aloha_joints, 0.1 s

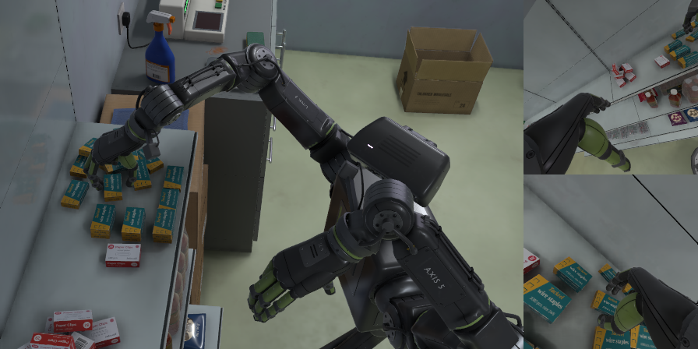R joints 135 29 -113 76 98 -75 51, 580 -175 1285, 1 1 -100, 99 -13 1, 46, tips 15 16 125, 24 77 126, 6 77 126, -10 40 66, -21 39 59. L joints 0 138 55 82 125 -100 31, 328 275 1469, 0 0 -100, -100 0 0, 96, tips 15 12 123, 21 -106 124, 4 -106 125, -13 -107 122, -28 -104 102. Torso joints 460. Base. Camera 559 797 2302, -21 -67 -72, -97 22 8
[-0.008, 2.402, 0.955, 1.427, 2.186, -1.739, 0.534, 1.00, 0.015, 0.012, 0.123, 0.021, -0.106, 0.124, 0.004, -0.106, 0.125, -0.013, -0.107, 0.122, -0.028, -0.104, 0.102, 2.355, 0.514, -1.978, 1.330, 1.719, -1.317, 0.887, 0.48, 0.015, 0.016, 0.125, 0.024, 0.077, 0.126, 0.006, 0.077, 0.126, -0.010, 0.040, 0.066, -0.021, 0.039, 0.059, 0.460, 0.000, 0.000, 0.000]

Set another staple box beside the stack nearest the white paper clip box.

[-0.008, 2.402, 0.955, 1.427, 2.186, -1.739, 0.534, 1.00, 0.015, 0.012, 0.123, 0.021, -0.106, 0.124, 0.004, -0.106, 0.125, -0.013, -0.107, 0.122, -0.028, -0.104, 0.102, 2.352, 0.515, -1.977, 1.322, 1.718, -1.317, 0.879, 0.48, 0.015, 0.016, 0.125, 0.024, 0.078, 0.126, 0.006, 0.077, 0.126, -0.010, 0.040, 0.066, -0.021, 0.039, 0.059, 0.460, 0.000, 0.000, 0.000]
